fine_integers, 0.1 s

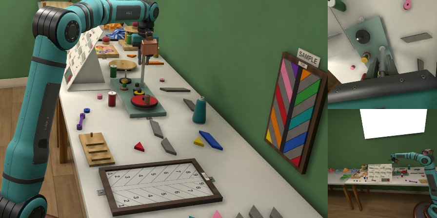R 738 314 140, 0 -1 -100, 90 -43 0, 23. Base. Camera -262 -1082 690, 58 71 -41, 80 -60 8
73781,31426,13962,26508,16812,-99,2346,0,0,0

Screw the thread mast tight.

73782,31441,13905,19965,24260,10,2346,0,-11,-2
